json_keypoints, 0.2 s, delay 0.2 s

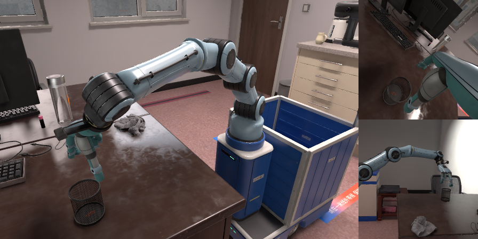R 1055 188 160, 2 -6 -100, 27 -96 7, 114, tips 18 -13 147, 28 119 150, 8 124 149, -12 48 79, -25 46 71. Camera 1109 771 558, -46 -77 -45, -86 51 0
{"arm": {"points": [1052.8, 196.0, 279.3, 1036.7, 252.6, 155.0, 1073.0, 123.8, 164.1], "thumb": [18.0, -13.2, 146.8], "index": [27.5, 119.5, 149.9], "middle": [7.8, 124.4, 149.1], "ring": [-11.8, 47.9, 78.7], "little": [-25.1, 46.4, 70.7]}}

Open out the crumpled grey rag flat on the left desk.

{"arm": {"points": [1028.6, 163.6, 280.4, 1014.7, 210.9, 156.8, 1046.8, 100.6, 164.5], "thumb": [18.1, 2.1, 148.4], "index": [28.6, 112.1, 149.3], "middle": [7.8, 113.8, 149.1], "ring": [-11.9, 48.0, 78.6], "little": [-25.0, 46.7, 70.3]}}
